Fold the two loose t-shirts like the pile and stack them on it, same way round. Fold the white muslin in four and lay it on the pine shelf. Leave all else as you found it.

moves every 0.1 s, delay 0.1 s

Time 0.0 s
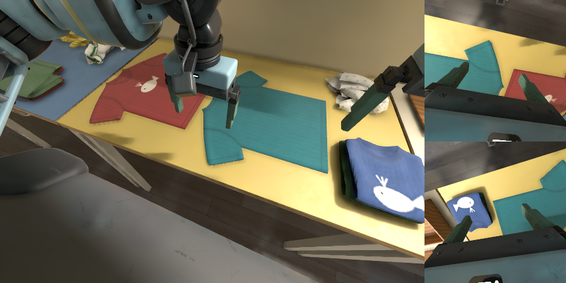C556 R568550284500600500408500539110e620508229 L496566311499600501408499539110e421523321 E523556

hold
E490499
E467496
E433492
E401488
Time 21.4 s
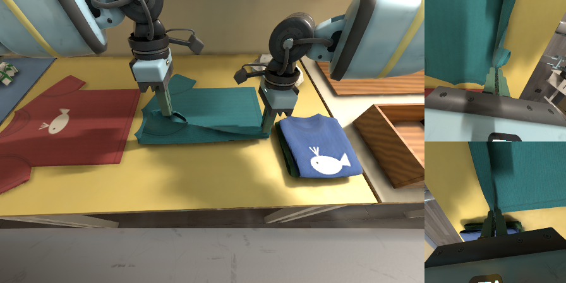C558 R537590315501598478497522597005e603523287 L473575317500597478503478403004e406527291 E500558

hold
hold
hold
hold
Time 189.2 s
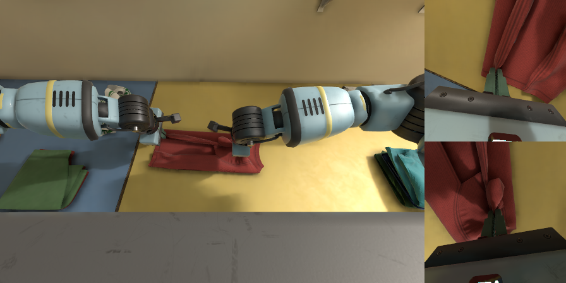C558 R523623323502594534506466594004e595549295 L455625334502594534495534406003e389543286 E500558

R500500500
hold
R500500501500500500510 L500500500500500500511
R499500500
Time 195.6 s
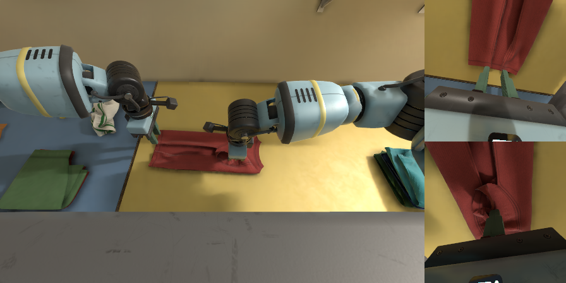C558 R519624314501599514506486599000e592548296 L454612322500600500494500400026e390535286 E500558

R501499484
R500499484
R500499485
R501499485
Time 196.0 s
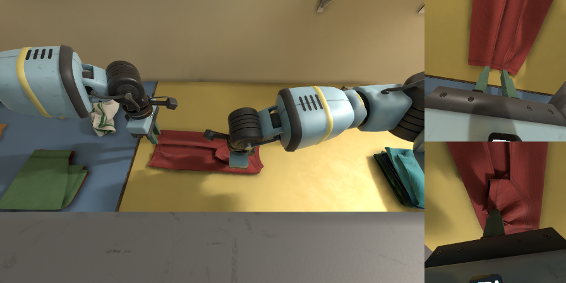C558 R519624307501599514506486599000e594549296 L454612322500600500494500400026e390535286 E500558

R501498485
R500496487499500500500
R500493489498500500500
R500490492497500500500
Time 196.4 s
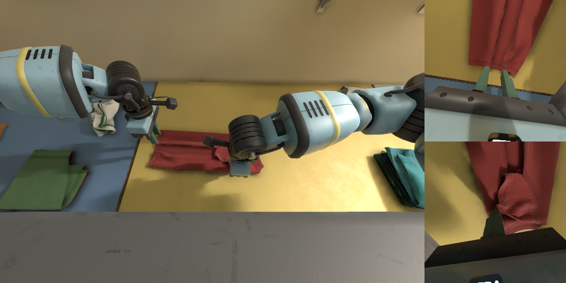C558 R519622301501599513506487599000e594549296 L454612322500600500494500400026e390535286 E500558

R500488495496500500500
R500488497495500500500e503492500
R500489498495500501500e502491500
R500490499496500501500
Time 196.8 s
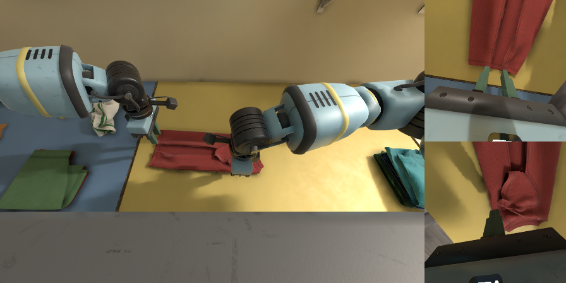C558 R519618299501600507506493600000e595547296 L454612322500600500494500400026e390535286 E500558

R500491499497500500500
R499492499497500500500
R499493499497500500500
R500494499498500500500
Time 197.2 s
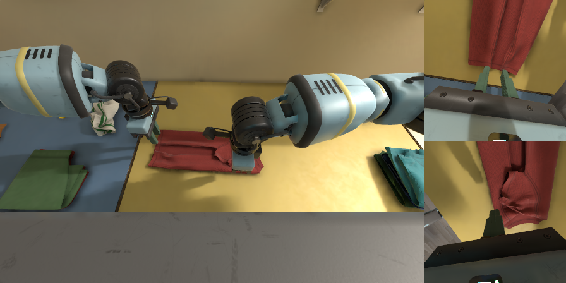C558 R519613298500600502506498600000e596544295 L454612322500600500494500400026e390535286 E500558

R500495499498500500500
R500497500
hold
hold
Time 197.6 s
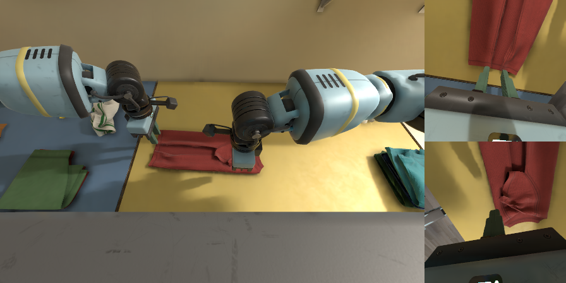C558 R519612298500600500506500600000e596543295 L454612322500600500494500400026e390535286 E500558

hold
R501500499
R502500499 L502500501 B500500502
R503500500500501500500 L504500502500501500500 B500500504
R504500500 L506500502500502500500 B499500506
R506500499500502500500 L507500503500502500500 B499500508
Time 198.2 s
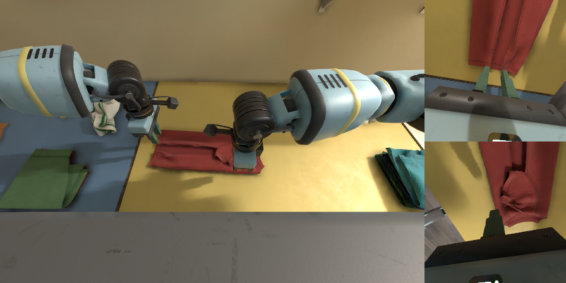C558 R520612298500600500507500600000e597543295 L455612323500600500493500400026e391535287 E500558

R507500498500502500500 L509499503500502500500 B500501510
R508500499500502500500 L511499504500502500500 B500501512
R509500499500503500500 L512500505500503500500 B499500514
R511500498500503500500 L514500505500503500500 B499500515
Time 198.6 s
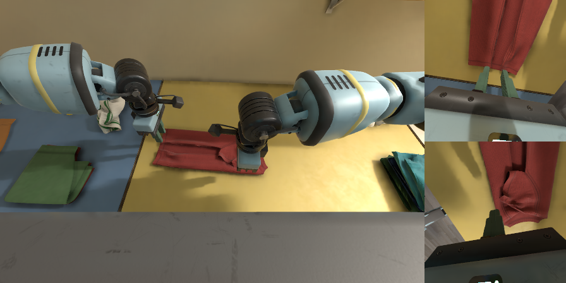C558 R523612298500600500509500600000e599543294 L458612324500600500491500400026e394535289 E500558

R513500497500503500500 L516500505500503500500 B499500517
R513500498500504500500 L516500506500504500500 B499501518
R513500498500504500500 L517501506500504500500 B499501520
R514500497500504500500 L518500506500504500500 B499501521
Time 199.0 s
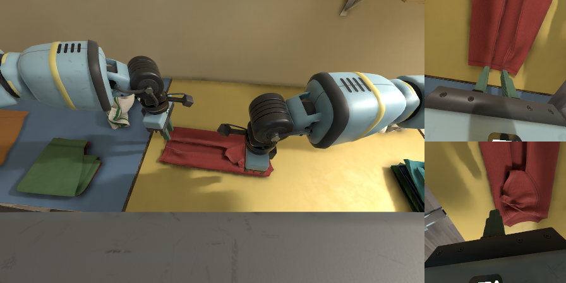C558 R528612297500600500515500599000e604543291 L465612326500600500485500401026e399536293 E500558

R515500496500504500500 L520500505500504500500 B499500522
R516500496500505500500 L521500505500505500500 B499500522
R516500495500505500500 L522500505500505500500 B499501523
R516500495500505499500e513496491 L522500505500505500500 B499501524
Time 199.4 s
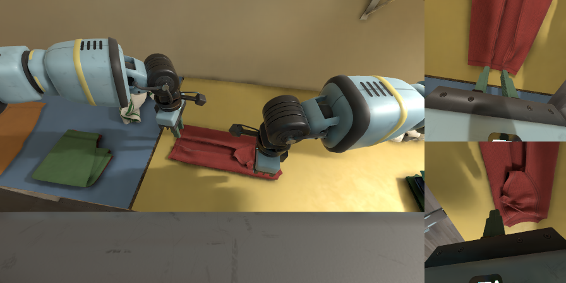C558 R535612295499600500522500598000e611543287 L474612329500600499478499402026e408537296 E500558

R516500495500504499500 L522500505501505500500 B499501524
R516500495500505500500 L522500505501504500500 B499501524
R516500494500505500500 L523500504500504500500 B499501524
R515500494500505500500 L522500503500505500500 B499500524
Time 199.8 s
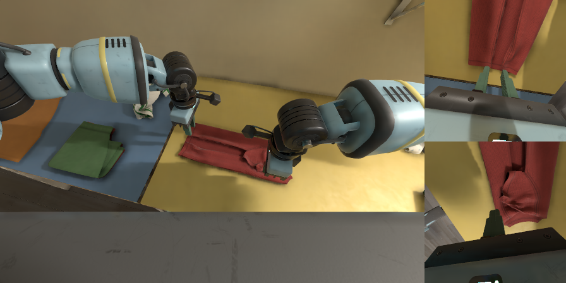C558 R542612293500600500528500596000e617542283 L483612331500600500472500404026e416538299 E500558

R515500494500504500500 L521500503500505500500 B499500523
R515500494500504500500 L521500503500505500500e521499504 B499501523
R514500493500504500500 L521500502500504500500 B499501522
R513500494500504500500 L519499502500504500500 B499501521
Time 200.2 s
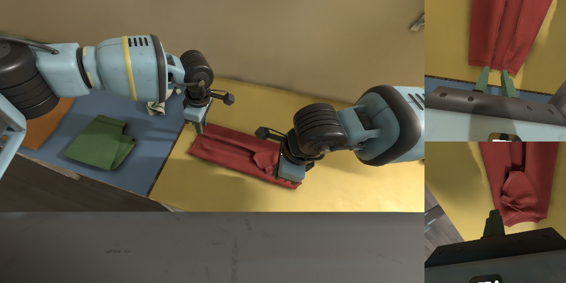C558 R548612291500600500534500594000e623542277 L492612332500600500465500406026e425538301 E500558

R513500494499504500500 L519500501500504499500 B499500520
R512500494500504500500 L518500501500504499500 B499500518
R511500494500504500500 L516500501500503500500 B499500517
R510500495500503500500 L514500500500503500500 B500501516
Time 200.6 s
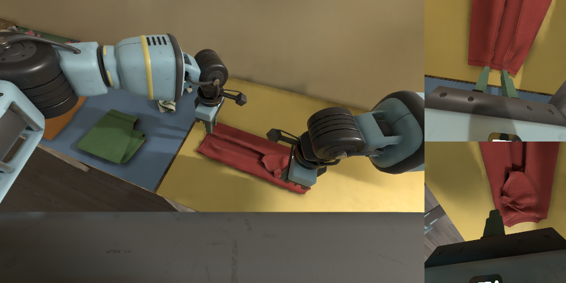C558 R554612288500600500540500592000e628542271 L501612333500600499460500408026e433539302 E500558

R508500496500503500500 L512500500501503500500 B500501514
R507500496 L511500501 B500501512
R506500496500502500500 L510500500500502500500 B499500510
R506500497 L509500499 B499500508
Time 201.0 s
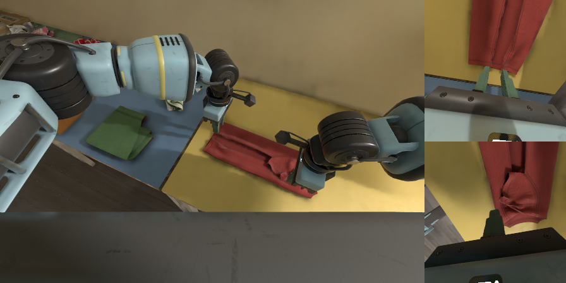C558 R558612286500600500544500590000e632543267 L507612333500600500456500410026e439540302 E500558

R504500497500501500500 L506500500500501500500 B500500507
R502500498 L504500500500501500500 B500500505
hold
R501500500 L501500500
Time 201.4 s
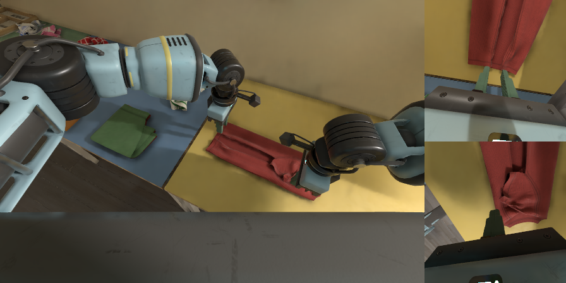C558 R559612285500600500546500589000e633543265 L509612333500600500454500411026e441540302 E500558

hold
hold
hold
R500500506500503500500 L499500499500497500500
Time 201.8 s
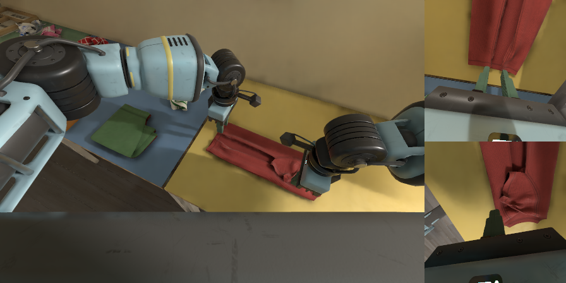C558 R559612285500600500545500589000e633543265 L509612333500600500454500411026e441540302 E500558

R500499512499506500510 L498500498500495499500
R500499516499507500507 L497500497501493498500
R500499519499508499509 L497500497501491498500
R500499521499510499500 L496500496500490499500
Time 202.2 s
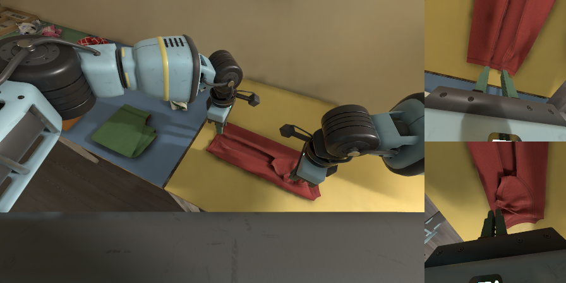C558 R560611290500600499553501585004e632543266 L508612332502600501462501408026e439540302 E500558

R500498524499511499505 L496500496500490498500
R500498526499512499500 L496500495501489498500
R500498528499513500504 L496500495501487498503
R499499529499514500500e490496512 L495500495501486498500
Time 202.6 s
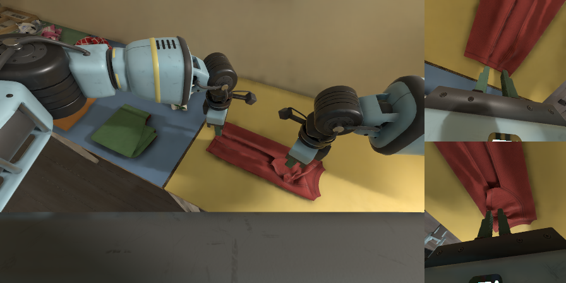C558 R560610302500600497569502573016e629543271 L507612330505600503480503402029e434539302 E500558

R498499530499514499504 L495500495500486497500
R496499531499515498500 L494500494500485497500
R494499531499516499503 L495501494501485497500
R492499530499517499500 L495501495501484497500
